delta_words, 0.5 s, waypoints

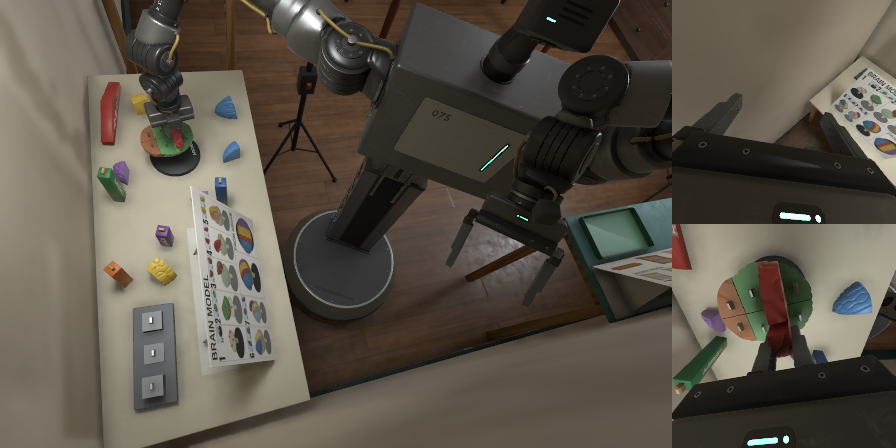R -248 997 668, 0 100 0, 90 0 43, 20. L 353 524 159, -19 71 -68, -78 32 54, 110. Base. Camera 1955, 19 90 39, 98 -21 0

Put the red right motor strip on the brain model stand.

R left 1 down 3 away 2 cw 1 close 20 L right 0 B500500500
